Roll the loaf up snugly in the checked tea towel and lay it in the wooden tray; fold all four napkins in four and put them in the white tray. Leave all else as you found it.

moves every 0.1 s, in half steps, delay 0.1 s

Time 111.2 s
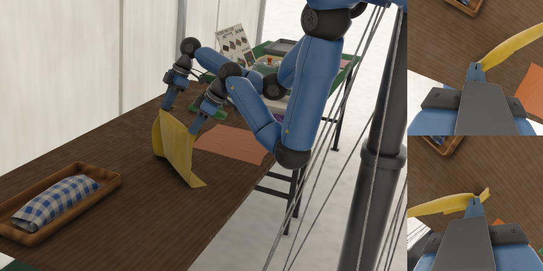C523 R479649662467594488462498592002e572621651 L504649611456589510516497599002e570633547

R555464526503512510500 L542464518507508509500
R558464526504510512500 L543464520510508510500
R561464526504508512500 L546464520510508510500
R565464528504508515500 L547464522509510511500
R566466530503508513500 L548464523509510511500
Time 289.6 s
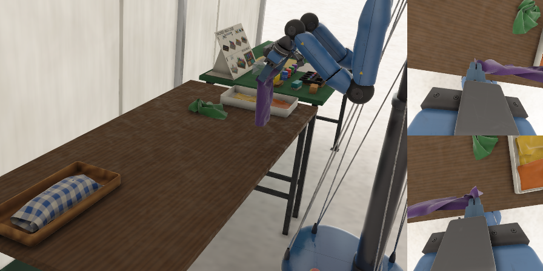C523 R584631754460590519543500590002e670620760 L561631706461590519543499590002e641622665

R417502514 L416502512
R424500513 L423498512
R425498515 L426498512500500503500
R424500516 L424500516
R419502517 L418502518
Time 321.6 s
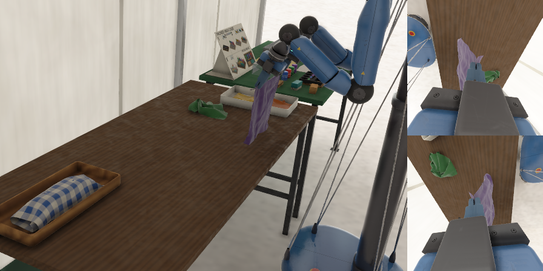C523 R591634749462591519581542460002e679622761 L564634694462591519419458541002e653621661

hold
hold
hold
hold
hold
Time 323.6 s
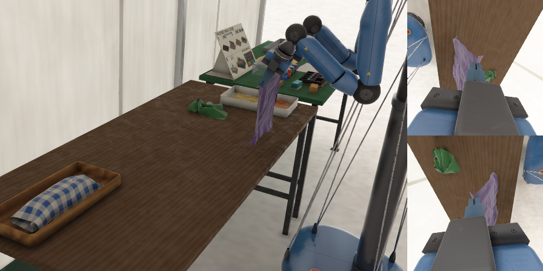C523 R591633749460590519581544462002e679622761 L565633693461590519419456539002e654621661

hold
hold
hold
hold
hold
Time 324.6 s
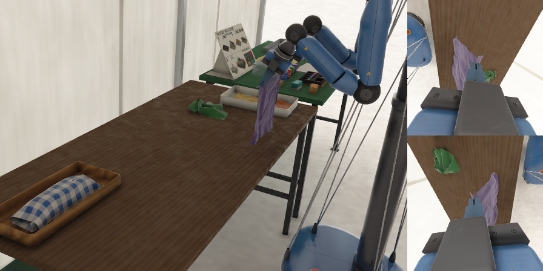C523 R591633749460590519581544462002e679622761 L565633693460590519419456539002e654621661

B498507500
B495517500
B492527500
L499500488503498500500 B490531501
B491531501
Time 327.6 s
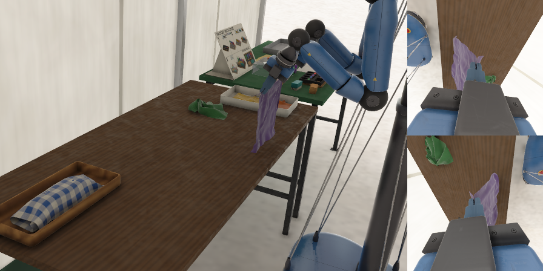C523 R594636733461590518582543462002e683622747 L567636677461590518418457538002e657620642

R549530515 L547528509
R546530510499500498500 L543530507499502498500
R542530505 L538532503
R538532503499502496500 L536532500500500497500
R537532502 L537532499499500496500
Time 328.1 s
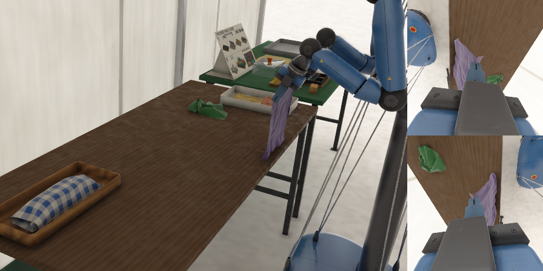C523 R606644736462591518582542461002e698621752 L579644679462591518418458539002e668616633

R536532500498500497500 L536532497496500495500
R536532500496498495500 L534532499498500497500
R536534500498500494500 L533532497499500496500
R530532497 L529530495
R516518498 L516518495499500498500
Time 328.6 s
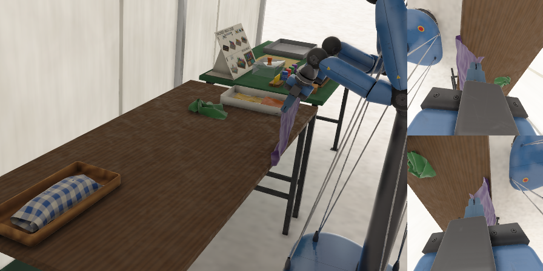C523 R616653736466592516583538460002e707618757 L588653678466592517417462540002e675613626

R504506499 L505506496
R500500500499500498500
hold
hold
hold
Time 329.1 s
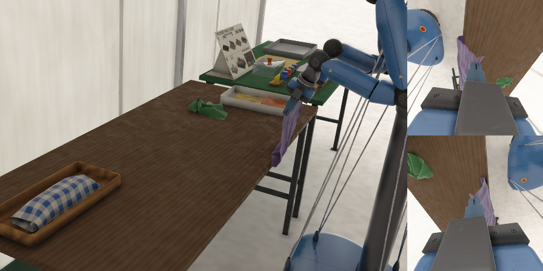C523 R616654736466593515584537460002e707618757 L589654678466593516416462540002e675612625

hold
hold
hold
R500504500 L499504498
R501514502e500514500 L500514500e497516500
R501530502e500532500 L500528500e496534501
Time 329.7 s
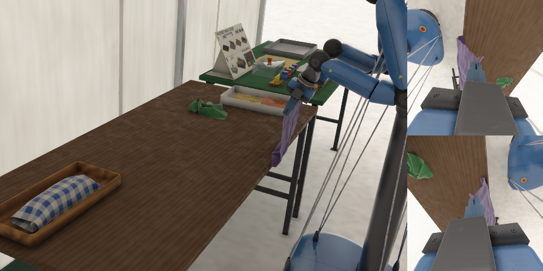C523 R616655735466593515584537460002e708619757 L589655678466593516416462540002e675613625

R500542500e500542500 L500542500e498544501
R500550500e500542500 L499552498e500542500
R498550501e501542502 L499550498e500542500
R500544500e500540500 L500542500e499542498
R501540502e500540500 L500540500e497542500
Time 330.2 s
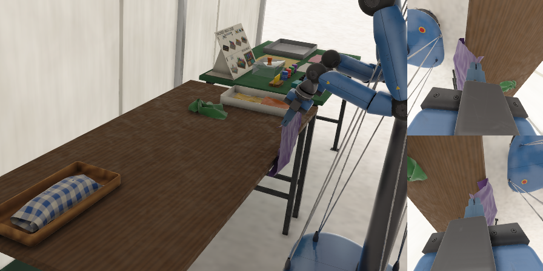C523 R616668736466593515584537460002e708631757 L589667678466593516416462540002e675625625

R501540502e500540500 L500540500e498542501
R500540500e500542500 L500540500e498542501
R500540500e498542501 L499538498e498542501
R501532502e497542500 L499532498e498542501
R501518502e497534500 L500520500e496534501
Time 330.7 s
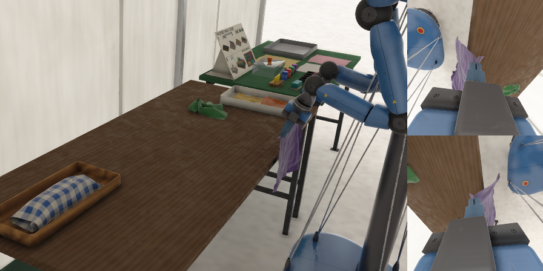C523 R616679736466593515584537460002e708642757 L589679678466593516416462540002e675637625

hold
hold
hold
hold
hold
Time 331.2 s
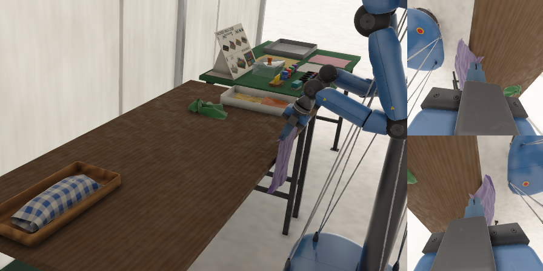C523 R616680736466593515584537460002e707644757 L589680678466593516416462540002e675639625

hold
hold
hold
R500500500
hold
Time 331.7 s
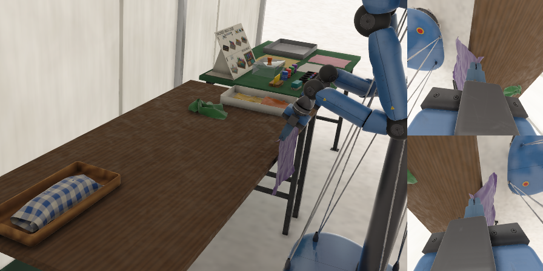C523 R616680736466593515584537460002e707644757 L589680678466593516416462540002e675639625

hold
hold
hold
hold
hold
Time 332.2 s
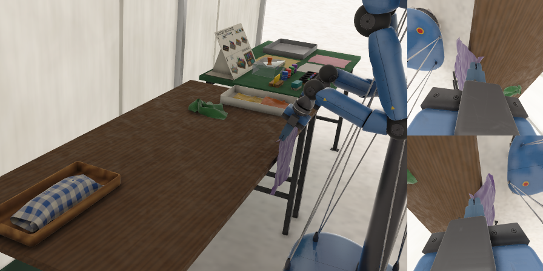C523 R616680736466593515584537460002e707644757 L589680678466593516416462540002e675639625

hold
hold
hold
hold
hold
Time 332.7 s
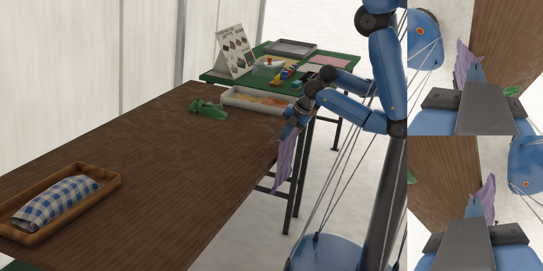C523 R616680736466593515584537460002e707644757 L589680678466593516416462540002e675639625

hold
hold
hold
hold
hold
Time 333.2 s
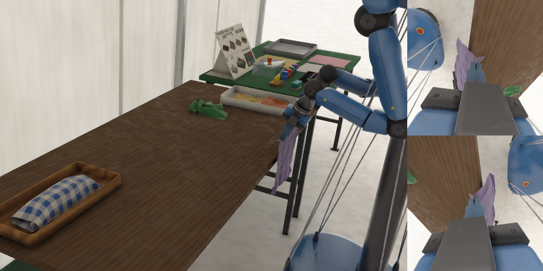C523 R616680736466593515584537460002e707644757 L589680678466593516416462540002e675639625

hold
hold
hold
hold
hold
R490518503499500496500 L488516501498498494500
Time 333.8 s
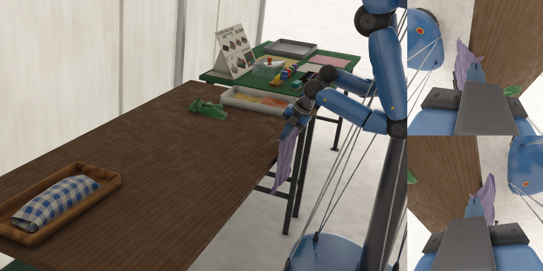C523 R616680736466593515584537460002e707644757 L589680678466593516416462540002e675639625

R478534507497500490500 L477532503494498489500
R469534512495500486500 L468536507493498488500
R463530514495500486500 L461532512493500488500
R456526519497500490500 L455526517494500489500
R452522522498500491500 L450522521495500491500
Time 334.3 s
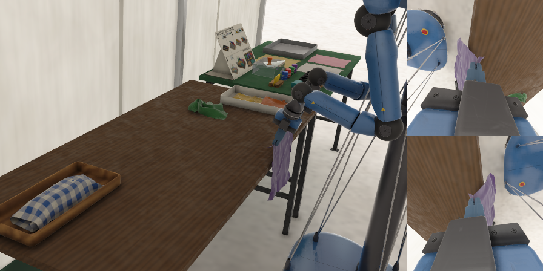C523 R608688738475596512587527459002e698647750 L581688680475596511413473541002e663645635

R444518526495500491500 L443518524495500491500
R438516531495500491500 L438514528495500491500
R435514533497500492500 L435512530497500492500
R436512532497500492500 L435512527495500494500
R439510529498500494500 L440510527495500494500
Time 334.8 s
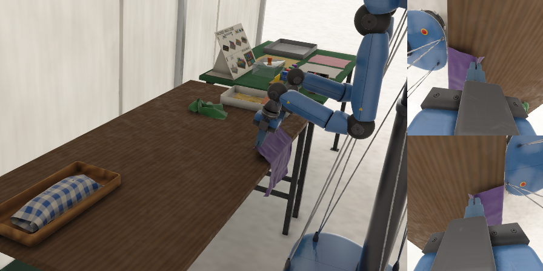C523 R592693745483598508589518458002e678648746 L565693688484598508411482542002e642648647

R442508527499500496500 L440508527496498495500
R444506528499500496500 L441506525498498497500
R444504528498500494500 L444506526498500497500
R442504527498500494500 L444506526498500494500
R442506527499500496500 L443506524498500494500
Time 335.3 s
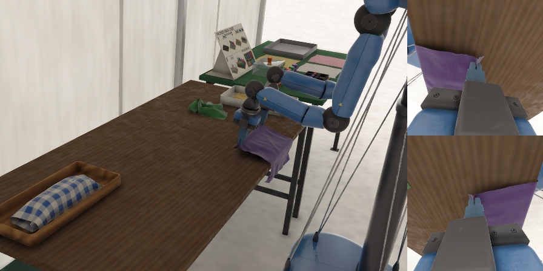C523 R576696753489599505590512458002e660645748 L549696695489599505410488542002e624646656

R444506526499500496500 L444504523498500497500
R447504526499500496500 L446504524498500497500
R447502526499500496500 L444502526498500497500
R442502527499500496500 L441502525498500497500
R439500529 L440502527498500497500
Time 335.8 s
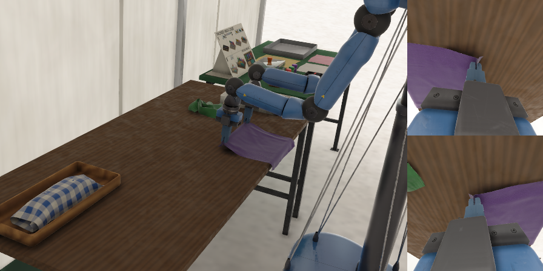C523 R560697760494600503590507458002e641638751 L533697702494600503410493542002e606640665

R436500529498502497500 L438502528498500497500
R442502527499502496500 L441502525498500497500
R450502524500500497500 L449502522498500497500
R463502518500498497500 L462502517
R477502513499500496500 L477504510499500498500
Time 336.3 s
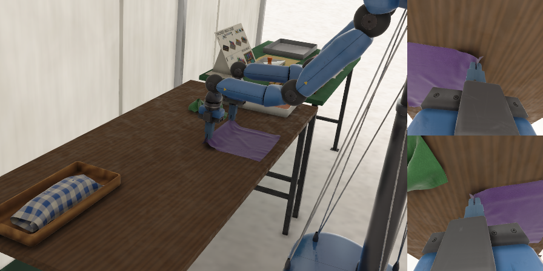C523 R545698767497600502591503458002e623625755 L517698709498600501410498543002e589628673

R491510505 L492512503498500497500
R500518500499500498500 L500518500
R506528498 L506528498499500498500
R509530498 L509532495
R508522497 L506522495
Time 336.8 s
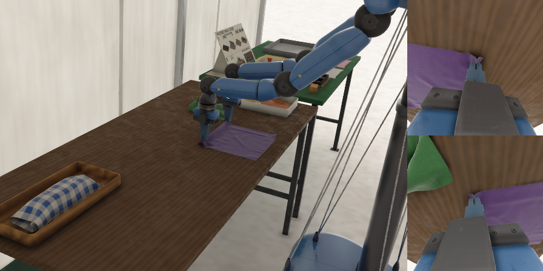C523 R543703767500600500591500458002e619622756 L516703709500600500410500543002e585624675

hold
hold
hold
hold
R501500502
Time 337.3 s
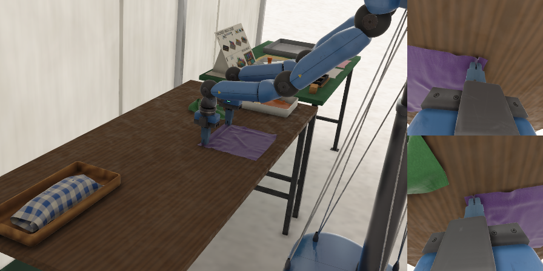C523 R544705767499600500591501458002e620622756 L517704709500600500410500543002e586624675

hold
L503502500
R500504497 L502508503
R499510496502500499507 L502514503500500500510
R498508497 L500512503500500500507
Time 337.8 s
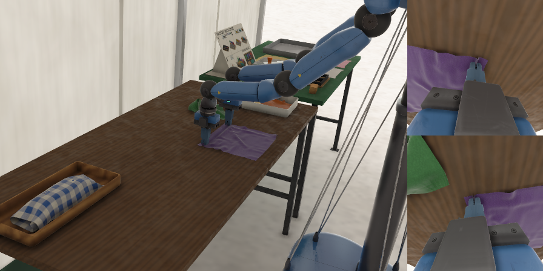C523 R544705767500600500591501458002e619621756 L517706709500600500410500543002e585623675

R494504499500500500513 L500508503499500498513
R496504501 L498508504
R494504502499500498517 L497508502500500500517
R494504502 L497508502
R496504501500500500507 L497508502500500500520
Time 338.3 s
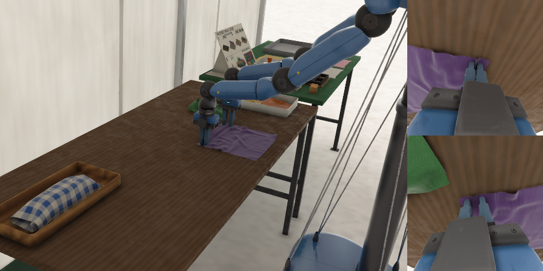C523 R543706767500600500591500458023e616617756 L516706710500600500410500543017e583621677

R497504502 L497508502
R497504502500500500508 L498508501500500500508
R494504502 L498508501
L497508502
R496504501
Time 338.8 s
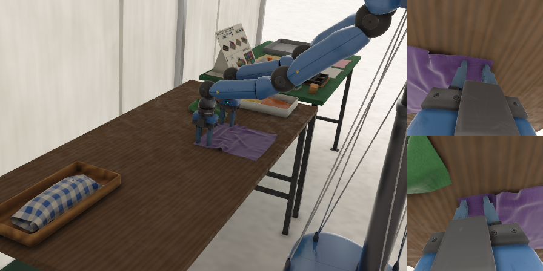C523 R542706767500600500591500458038e614616757 L515706711500600500410500543037e582620677

R497502500 L500506500
R498490501 L503494500
R500476500 L503482500
R500480500 L500482500
hold
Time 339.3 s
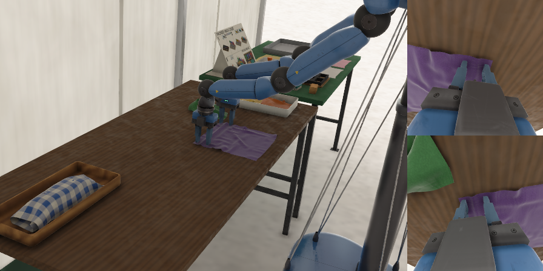C523 R541703768500600500591500458038e616619756 L514703711500600500410500543038e583622677

hold
R500498500
hold
hold
hold
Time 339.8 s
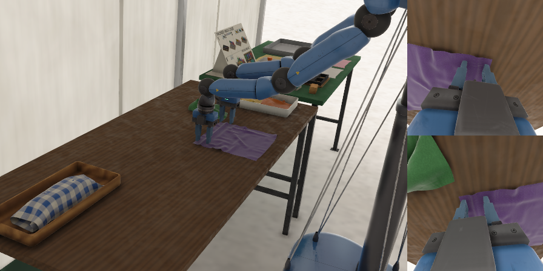C523 R541702768500600500591500458038e617619756 L515703711500600500410500543038e583622676

hold
hold
R500500497
hold
hold
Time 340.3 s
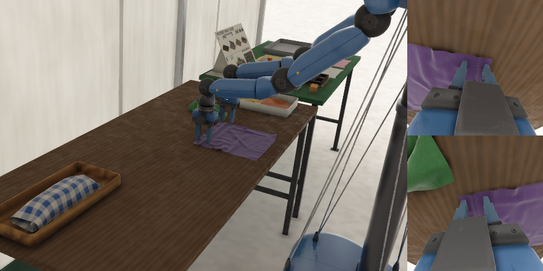C523 R541703767500600500591500458038e616619756 L515703711500600500410500543038e583622677

hold
R504470499 L506470498
R510442497 L511442494
R521442494 L519442488
R532452493500500500503 L525452480500500500503
R545460496 L532460470
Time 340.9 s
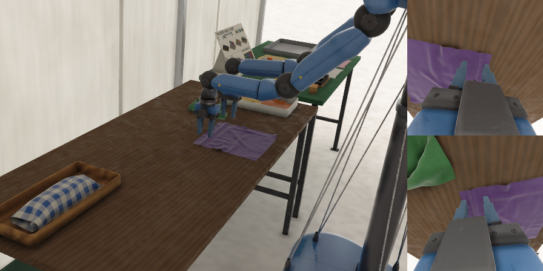C523 R544692767500600500591500458038e625627755 L517693709500600500410500543038e590628673

R556466497499500498504 L538466461499500498504
R568476496 L546476452
R572484498 L548484448
R547492499502500499500 L533492464
R517498499
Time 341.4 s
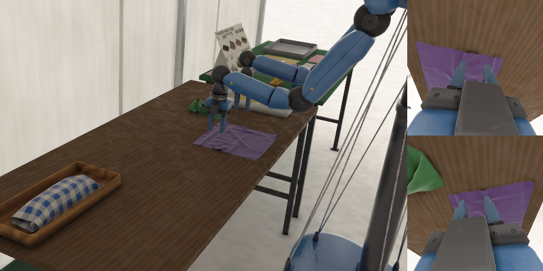C523 R561685766500600500591500458042e639637754 L529685697500600500410500543042e602637665

R502502499
hold
hold
hold
R509518485 L516516501
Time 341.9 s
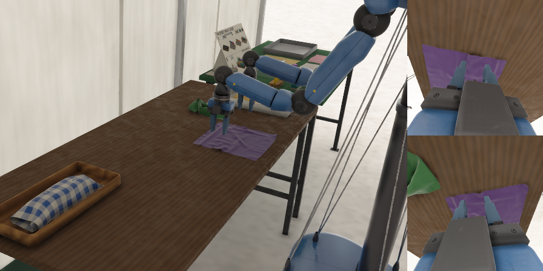C523 R561685766500600501591500458042e639637753 L529686697500600499410501543042e601637665

R514538472498502501500 L527536502
R517546467 L530544502
R515544468500502500500 L528544504501502502500
R517544469500502500500 L528544504
R515540471 L525538503502502499500
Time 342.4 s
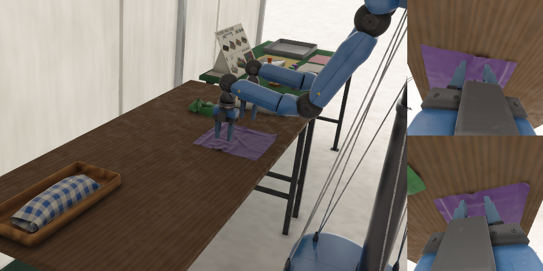C523 R565695758500600500590500456042e645640750 L536696698500600500410500543042e609641663

R511526481 L517524502
hold
R500500500
hold
R500502500 L500502500
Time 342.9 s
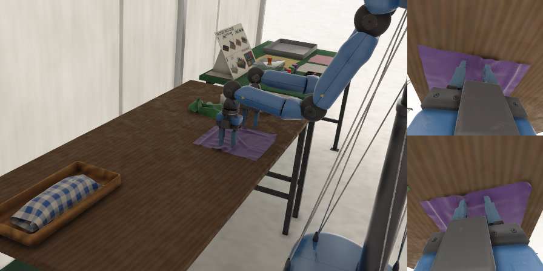C523 R567700755500600500590500456042e646640749 L539700698500600500410500544042e610642663

R500516500 L500516500
R500530500 L500530500
R500524500 L500524500
R500512500 L500512500
R500506500 L500506500
